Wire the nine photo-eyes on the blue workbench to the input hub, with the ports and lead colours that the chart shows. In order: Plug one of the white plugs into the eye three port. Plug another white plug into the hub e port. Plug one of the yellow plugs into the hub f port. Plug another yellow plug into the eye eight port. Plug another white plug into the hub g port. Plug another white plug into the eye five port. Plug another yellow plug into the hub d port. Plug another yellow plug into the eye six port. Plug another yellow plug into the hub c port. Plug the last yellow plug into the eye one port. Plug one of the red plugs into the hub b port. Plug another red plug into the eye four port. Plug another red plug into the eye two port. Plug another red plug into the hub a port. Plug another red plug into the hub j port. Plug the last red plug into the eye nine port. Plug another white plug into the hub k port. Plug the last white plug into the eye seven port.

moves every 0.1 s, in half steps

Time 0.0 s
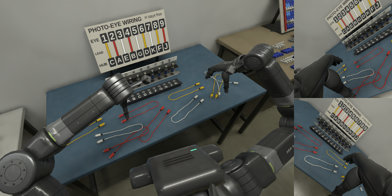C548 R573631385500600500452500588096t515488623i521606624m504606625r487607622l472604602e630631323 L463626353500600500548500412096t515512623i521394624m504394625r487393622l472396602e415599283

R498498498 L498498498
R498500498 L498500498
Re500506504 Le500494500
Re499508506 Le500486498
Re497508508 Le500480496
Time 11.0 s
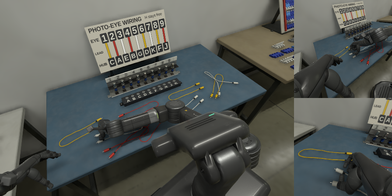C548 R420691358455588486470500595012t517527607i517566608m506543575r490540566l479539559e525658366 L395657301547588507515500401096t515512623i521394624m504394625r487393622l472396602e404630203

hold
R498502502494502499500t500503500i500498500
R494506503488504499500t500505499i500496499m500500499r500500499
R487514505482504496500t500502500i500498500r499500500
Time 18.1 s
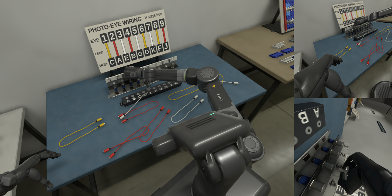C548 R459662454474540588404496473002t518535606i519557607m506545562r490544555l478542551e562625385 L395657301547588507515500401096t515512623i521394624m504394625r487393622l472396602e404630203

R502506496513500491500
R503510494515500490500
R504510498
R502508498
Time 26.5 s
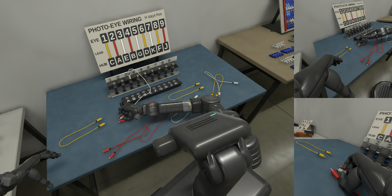C548 R449696387443582490434462565000t518537606i518559608m506543574r490540566l478539559e572664378 L396657301547588507515500401096t515512623i521394624m504394625r487393622l472396602e404630203

Rt500500501i501495500
Rt499500501
Rt499501500i500496500
Rt499502501i500496501
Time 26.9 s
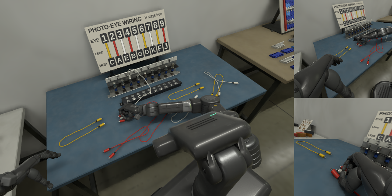C548 R449696387443582490434462565000t518538606i519554607m506544574r490540566l478539559e571664378 L395657301547588507515500401096t515512623i521394624m504394625r487393622l472396602e404630203

Rt499503501
Rt499498501i500496500
Rt500499500i500498500
Rt501507496i502493496m500500499r500500499l501500499
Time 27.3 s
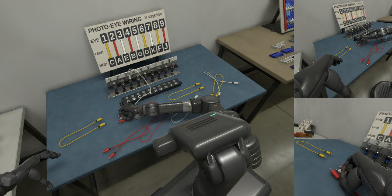C548 R449695387443582490434462565000t518538606i519550607m506544574r490540566l478539559e571664378 L395657301547588507515500401096t515512623i521394624m504394625r487393622l472396602e404630203

Rt501506497i501496497m500500497r500500497l501501498
Rt500505498i499497498
Rt500505498i498497498l500501498
R502504500500500500500i500495498m500500499r500501498
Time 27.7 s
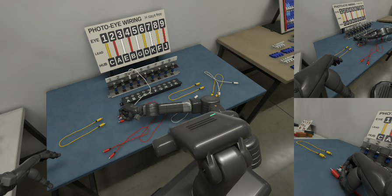C548 R449696387443582490434462565000t518540606i520550607m507544571r490540563l479540557e571665378 L395657301547588507515500401096t515512623i521394624m504394625r487393622l472396602e404630203

Rt501506497i501495497m500500499l500500499
Rt501507497i501494497m500500498
R504504500r500500499l500500499
R504502496t501508496i501493496r500500499
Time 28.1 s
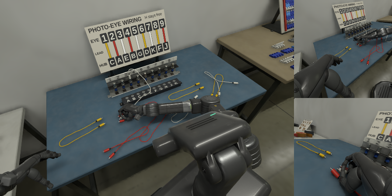C548 R449696387443582490434462565000t518540606i521550607m507544569r490541562l478540556e572665378 L395657301547588507515500401096t515512623i521394624m504394625r487393622l472396602e404630203

R507502489t501509496m500500499r500500499
R510500481t501509495i500492495r500500499
R513502475i501491495l501500499
R511502471t502510494i502491494m500500499
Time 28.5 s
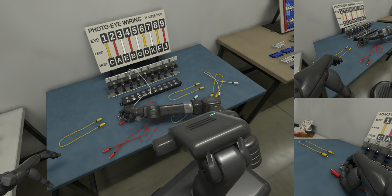C548 R450696384443582490434462565000t517540606i520550607m507544568r490541561l478540555e573666377 L395657301547588507515500401096t515512623i521394624m504394625r487393622l472396602e404630203

R511502473t502511494i502490494r500501499
R509502477r500501499
R508502485t501507496i501495496m500500497r500501497l500501498
Rt501501499i501499499
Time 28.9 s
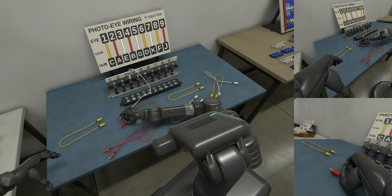C548 R451696380443582490434462565000t517540606i519550607m507544566r490542559l479541554e574668376 L395657301547588507515500401096t515512623i521394624m504394625r487393622l472396602e404630203

Ri501500499l500501498
Rt501500499m500501500l501500500
Rm500500502r500500501l500499501
Rr500500502l500499502
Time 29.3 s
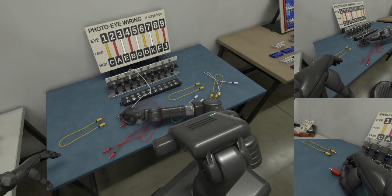C548 R452696380443582490434462565000t517540605i520551607m507544566r490542558l479541553e574668376 L395657301547588507515500401096t515512623i521394624m504394625r487393622l472396602e404630203

Ri500499500m500500502
hold
R502498500498500500500
R504496504496500498500t500496501i500504500m500500502r500500502l500500502
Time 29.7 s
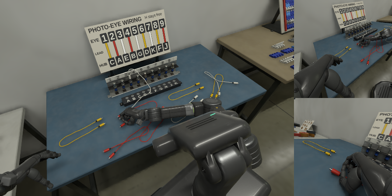C548 R452696380444582489434463565000t518540605i520552607m507544568r490542560l478540554e574668376 L395657301547588507515500401096t515512623i521394624m504394625r487393622l472396602e404630203

R503494510493500493500t500490503i499511501m500499505r500499504l501499503
R502488520487500486500t500489500i499516501m500500506r500499505l501498503
R503484529482500482500t500489501i498512501r500498504l501499503
R504480533480500480500t500492500i498506500r500500502l500500502
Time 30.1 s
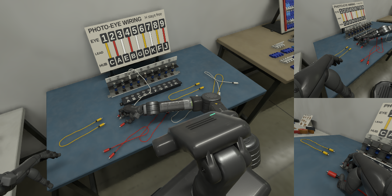C548 R452695383452586481431476568013t518528606i519567608m507544573r490540565l479539558e572661379 L395657301547588507515500401096t515512623i521394624m504394625r487393622l472396602e404630203

R506480533478500477500t499497500r500500501e479436522
R505480531478500477500l500500501e476444517
R505482531480500480500t500501500e476452513
R503486523486500484500i500499499
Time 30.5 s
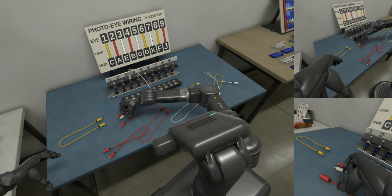C548 R453692389464588469429496570015t517526606i518567608m507544574r490540566l479539559e568651383 L395657301547588507515500401096t515512623i521394624m504394625r487393622l472396602e404630203

R504488515491500491500t501501500
Rt500501500
hold
R502498500500500500500
hold
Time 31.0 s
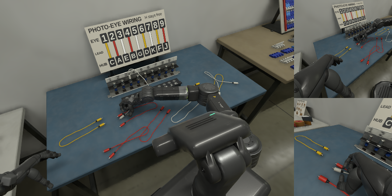C548 R453691390467588467429499570013t517527606i518567607m507544574r490540566l479539560e566648383 L395657301547588507515500401096t515512623i521394624m504394625r487393622l472396602e404630203

Rt500499500i500501500
R502498496t499493501i499507500
R503496490498500498500t498489502i498512501
R504494482496498496500t497486508i498516509
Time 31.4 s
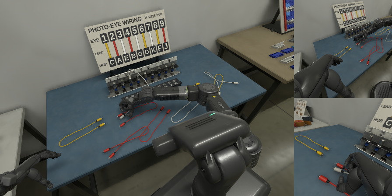C548 R453691390467588466429500570022t516521607i517573608m507544574r490540566l479539560e566648383 L395657301547588507515500401096t515512623i521394624m504394625r487393622l472396602e404630203

R505492474496498496500t498486512i498513512
R507494475496498496500
R506494481496498498500i500503504
R503496488t498499501
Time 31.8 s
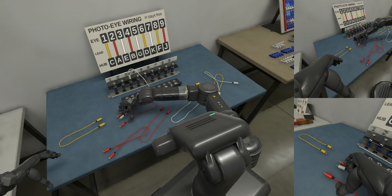C548 R454690385470588464428504569043t514507619i515586620m507544574r490540566l479539560e566648383 L395657301547588507515500401096t515512623i521394624m504394625r487393622l472396602e404630203

Rt500499501
R502498498t501500500
hold
R504500500
R502504500
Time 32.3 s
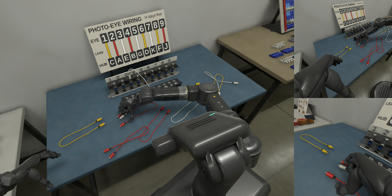C548 R454690384470588463428505569043t515507619i515587620m507544574r490540566l479539560e566648383 L395657301547588507515500401096t515512623i521394624m504394625r487393622l472396602e404630203

R502510500
R502514498
R504516498
R502518498
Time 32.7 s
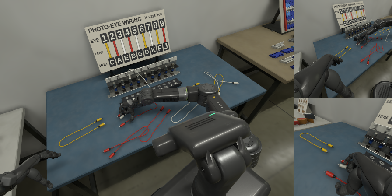C548 R454693384470588463428504569043t515507619i515587620m507544574r490540566l479539560e566649383 L395657301547588507515500401096t515512623i521394624m504394625r487393622l472396602e404630203

R502514500
R502516500
hold
hold
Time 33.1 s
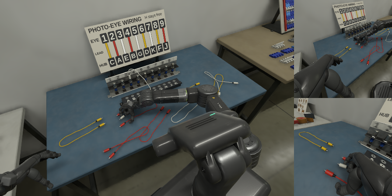C548 R454695385470588463428504569043t515507619i515586620m507544574r490540566l479539560e566650383 L395657301547588507515500401096t515512623i521394624m504394625r487393622l472396602e404630203

Ri499501500
R504504500t500504493i500495491
R502506500t501511487i501489488
R500508502500496498500t501511489i501489490
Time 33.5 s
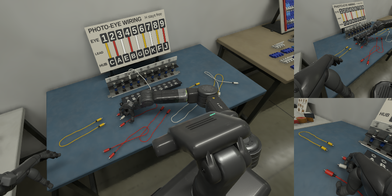C548 R454695384470588463428504569038t515510616i515582615m507544574r490540566l479539560e566651383 L395657301547588507515500401096t515512623i521394624m504394625r487393622l472396602e404630203

R498510504500492500500t501510493i501490495
R495510506500488502500t501506498i501494499
R498512504500484502500t501503499i501495500
R498506504502480502500i500496501
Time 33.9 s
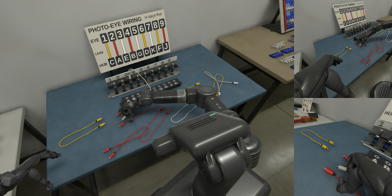C548 R453698385472588462424504565020t516522606i517570607m507544574r490540566l479539560e564652382 L395657301547588507515500401096t515512623i521394624m504394625r487393622l472396602e404630203

R500502502504478502500t500501500i500497500
R500502500502476504500t499502500e492500499
R500502502502478504500t499505501
R502502502502480504500t499502501
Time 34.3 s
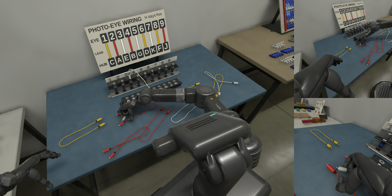C548 R453698385477588458414501551017t519523606i517567608m507544574r490540566l479539560e563652382 L395657301547588507515500401096t515512623i521394624m504394625r487393622l472396602e404630203

R502502502502482502500t499504499i501495498m500499499r500500499l500500499
R502502500502488502500t498502500i500499500m500500501r500500501l500501500
Rt498503499i500498499m499500500r499500500
Rt498501501i499502501m499500501r500500501l500500501
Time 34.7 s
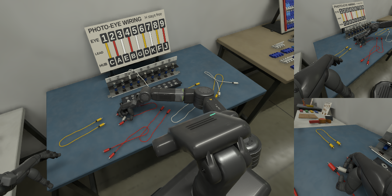C548 R452698385479588457410500543013t519526606i518565607m507544574r490540566l479539559e562653382 L395657301547588507515500401096t515512623i521394624m504394625r487393622l472396602e404630203

Rt498502501i500502501
hold
R502502500
hold
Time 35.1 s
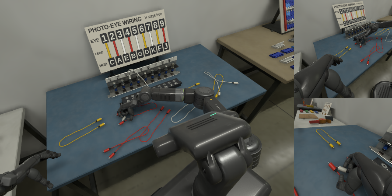C548 R453698385479588457410500543013t518527606i518567608m506543574r490540566l479539560e562653382 L396657301547588507515500401096t515512623i521394624m504394625r487393622l472396602e404630203

Rt498500501
Rt499505501i500495500
Rt499505500
Rt499501500i500495500
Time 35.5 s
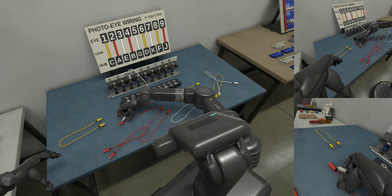C548 R453698386479588458410500543009t518530606i518564608m506543574r490540566l479539560e562653382 L395657301547588507515500401096t515512623i521394624m504394625r487393622l472396602e404630203

Rt499498500i501494500
hold
Ri501494500
Ri501494500
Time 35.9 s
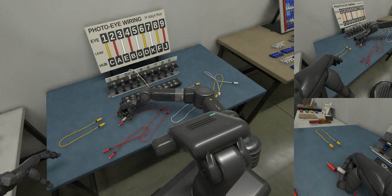C548 R452698386479588458410500543007t519529606i519559608m506543574r490540566l479539560e562653382 L395657301547588507515500401096t515512623i521394624m504394625r487393622l472396602e404630203

Ri501494500
Rt499507498i501493495m500500499r500500498l500500499
Rt500516494i502486490m501500497r500500497l501500497
Rt502522490i504482485
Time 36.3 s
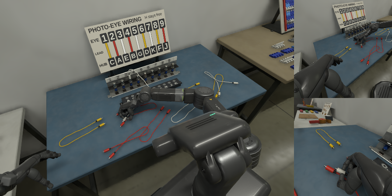C548 R452698386479588458410500543003t518531605i519555608m506543573r490540565l479539559e562653382 L395657301547588507515500401096t515512623i521394624m504394625r487393622l472396602e404630203

Rt502521490i504481486m500500497r500500497l501501497
Rt502520489i504479485m500500497r500500497l501500497
Rt502520489m500500497
Rt502520488m500500497r500500497l500500498
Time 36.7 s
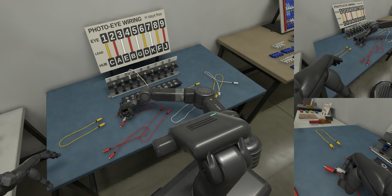C548 R453698386479588458410500543002t518533606i519556609m506544570r491540562l479539556e562653382 L396657301547588507515500401096t515512623i521394624m504394625r487393622l472396602e404630203

hold
Rt502521488i505478484m500500497r499500497l500500498
R502502500
R502496498i505478483m500500497r500501498l500501498
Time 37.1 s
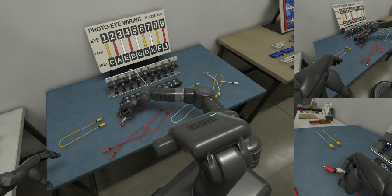C548 R453698386479588458410500543001t518534607i518556610m506544566r490540558l479539553e562653382 L396657301547588507515500401096t515512623i521394624m504394625r487393622l472396602e404630203

R504486498
R504472498
R504456498t503521487i505477483m500501499r499501499l500501499
R506450497
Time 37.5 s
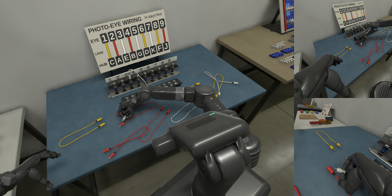C548 R453694385479588458410500543001t517534607i519556610m506544564r490541557l479541552e563651382 L395657301547588507515500401096t515512623i521394624m504394625r487393622l472396602e404630203

R506456497
R504470498m500501499r500501499
R502484498
hold
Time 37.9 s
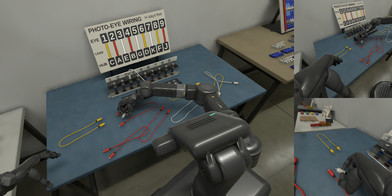C548 R453687385479588458410500544002t517534607i519555610m506545563r490542556l478541551e563648383 L395657301547588507515500401096t515512623i521394624m504394625r487393622l472396602e404630203

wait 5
R504498498
hold
hold
hold
R502502500
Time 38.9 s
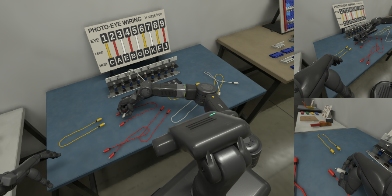C548 R453687385479588458410500543002t517534607i519555610m506545563r490542556l478541551e564648383 L395657301547588507515500401096t515512623i521394624m504394625r487393622l472396602e404630203

R502508498
R504516496
R506522497
R506524497e502506498
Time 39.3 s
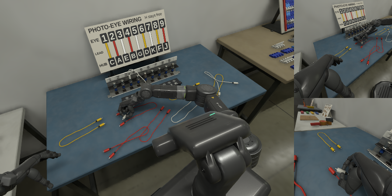C548 R454691384479588458410500543002t517534607i519555610m506545563r490542556l478541551e564650383 L395657301547588507515500401096t515512623i521394624m504394625r487393622l472396602e404630203

R506526497e502506498
R506526497
R506526497
R504518496
